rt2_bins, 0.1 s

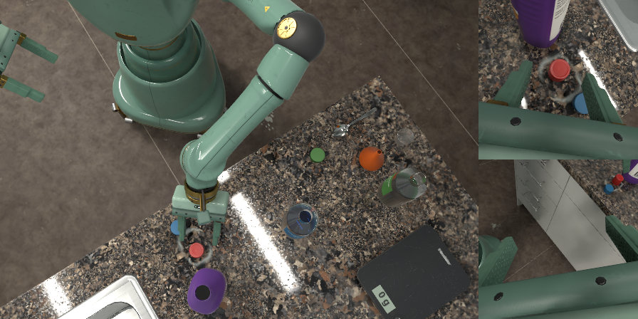R 399 -48 215, 9 79 -60, 88 22 42, 110. L 643 336 86, 65 6 -76, 8 -100 -1, 62. Camera 702 436 1125, -23 -5 -97, -22 98 0

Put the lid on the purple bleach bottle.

0 128 128 128 128 128 128 0 130 127 128 129 128 130 110
